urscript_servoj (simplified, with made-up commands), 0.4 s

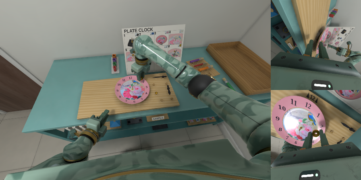R joints 60 13 -52 76 96 -133 -125, 531 -98 115, 0 -1 -100, 64 -77 1, 25. L joints 3 47 -61 133 -22 -58 -8, 341 110 79, 82 -37 -44, 40 -19 90, 20. Torso joints 357. Base. Head -8 56. Camera 130 -10 581, 56 -8 -83, -14 -99 0
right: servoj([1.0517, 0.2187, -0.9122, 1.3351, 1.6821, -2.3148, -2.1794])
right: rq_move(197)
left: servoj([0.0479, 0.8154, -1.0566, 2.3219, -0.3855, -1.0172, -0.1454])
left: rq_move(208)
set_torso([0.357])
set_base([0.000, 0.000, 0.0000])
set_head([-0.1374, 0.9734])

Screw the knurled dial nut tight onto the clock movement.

right: servoj([1.0395, 0.1512, -0.9474, 1.3695, 1.6940, -2.3478, -2.5310])
right: rq_move(211)
set_base([0.000, 0.000, -0.0002])
